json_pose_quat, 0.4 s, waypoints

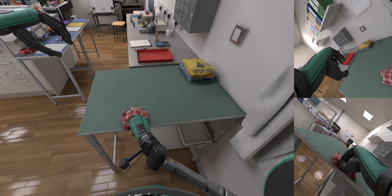R 394 16 922, 55 18 -81, 77 26 58, 0, tips 17 45 122, 21 60 126, 3 58 125, -13 52 122, -28 54 109. L 478 189 1271, 34 -40 -85, -54 66 -53, 33, tips 14 -23 124, 21 -71 125, 4 -71 125, -13 -72 122, -27 -74 109. Base. Head -8 45. Camera 92 -11 1423, 68 -10 -73, -14 -99 0
{"right": {"position": [0.394, 0.016, 0.922], "rotation": [0.180, 0.554, 0.774, 0.248], "gripper": 0.000, "thumb": [0.017, 0.045, 0.122], "index": [0.021, 0.060, 0.126], "middle": [0.003, 0.058, 0.125], "ring": [-0.013, 0.052, 0.122], "little": [-0.028, 0.054, 0.109]}, "left": {"position": [0.478, 0.189, 1.271], "rotation": [0.095, -0.324, 0.906, -0.257], "gripper": 0.033, "thumb": [0.014, -0.023, 0.124], "index": [0.021, -0.071, 0.125], "middle": [0.004, -0.071, 0.125], "ring": [-0.013, -0.072, 0.122], "little": [-0.027, -0.074, 0.109]}, "base": [0.000, 0.000, 0.000], "head": [-0.140, 0.785]}

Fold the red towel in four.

{"right": {"position": [0.394, 0.036, 0.921], "rotation": [0.179, 0.546, 0.780, 0.249], "thumb": [0.019, 0.064, 0.113], "index": [0.020, 0.043, 0.120], "middle": [0.004, 0.049, 0.121]}, "left": {"thumb": [0.015, -0.023, 0.124]}}
